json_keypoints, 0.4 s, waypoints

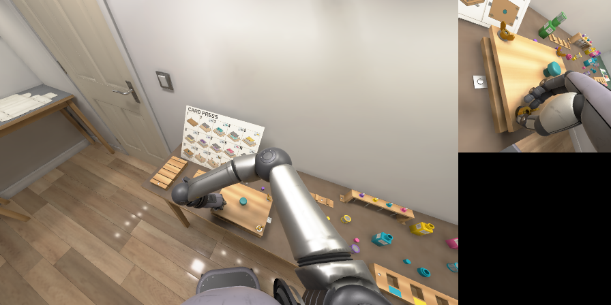R 388 26 872, 0 0 -100, 12 -99 0, 16, tips 13 25 105, 20 54 106, 6 53 105, -8 33 56. Base. Head -5 49. Camera 129 -7 1501, 66 -6 -75, -9 -100 0
{"arm": {"points": [387.6, 25.5, 991.6, 385.5, 44.0, 871.7, 390.0, 7.9, 871.5], "thumb": [12.6, 24.6, 104.5], "index": [19.7, 53.8, 105.7], "middle": [5.6, 53.4, 105.0], "ring": [-8.3, 33.5, 55.6]}, "base": [0.0, 0.0, 0.000], "head": [-0.088, 0.850]}

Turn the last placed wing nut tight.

{"arm": {"points": [385.4, 24.1, 991.9, 399.8, 32.8, 872.0, 372.2, 15.8, 871.8], "thumb": [13.6, 28.6, 103.5], "index": [19.8, 53.9, 105.7], "middle": [5.5, 52.3, 104.6], "ring": [-8.3, 33.4, 55.7]}}
